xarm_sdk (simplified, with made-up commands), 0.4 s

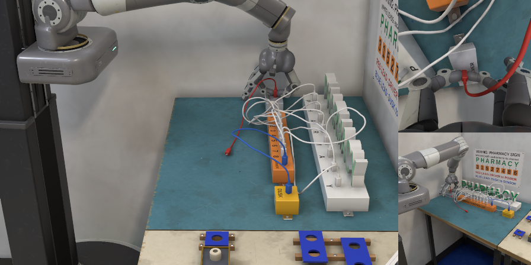R 613 350 847, -3 16 -99, -99 12 5, 6, tips 0 -16 157, 30 95 176, 0 13 159, -30 96 176. Base. Camera 751 -1593 1660, -18 88 -44, 98 19 -3
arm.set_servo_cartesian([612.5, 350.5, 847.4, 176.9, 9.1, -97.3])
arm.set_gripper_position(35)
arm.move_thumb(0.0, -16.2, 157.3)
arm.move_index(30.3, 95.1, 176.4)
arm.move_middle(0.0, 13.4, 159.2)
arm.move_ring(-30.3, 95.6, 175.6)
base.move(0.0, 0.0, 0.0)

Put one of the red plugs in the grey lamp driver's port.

arm.set_servo_cartesian([612.5, 349.9, 848.9, 176.9, 9.1, -97.3])
arm.set_gripper_position(62)
arm.move_thumb(0.0, -19.3, 157.3)
arm.move_index(30.3, 95.0, 176.4)
arm.move_middle(0.0, 16.1, 159.5)
arm.move_ring(-30.3, 96.2, 175.2)
